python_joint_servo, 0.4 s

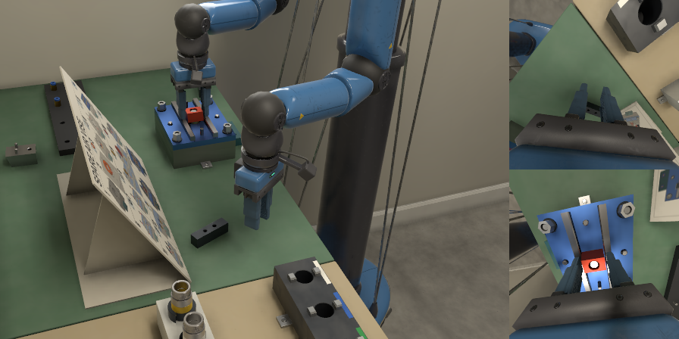R joints -29 -14 117 0 -102 126, 312 -90 953, 0 0 -100, 99 -13 0, 46. L joints 20 -9 111 0 -103 -80, 362 320 952, 0 0 -100, 86 50 0, 27. Torso joints 841. Base. Camera 829 1117 1711, -41 -71 -58, -88 47 4
right.servo_j([-0.500, -0.251, 2.039, -0.002, -1.787, 2.203])
right.gripper.move(0.046)
left.servo_j([0.356, -0.150, 1.946, 0.003, -1.795, -1.399])
left.gripper.move(0.027)
torso.move(0.841)
base.move(0.000, 0.000, 0.000)

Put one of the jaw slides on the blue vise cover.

right.servo_j([-0.476, -0.191, 2.082, -0.045, -1.905, 2.010])
right.gripper.move(0.063)
left.servo_j([0.356, -0.148, 1.942, 0.003, -1.795, -1.399])
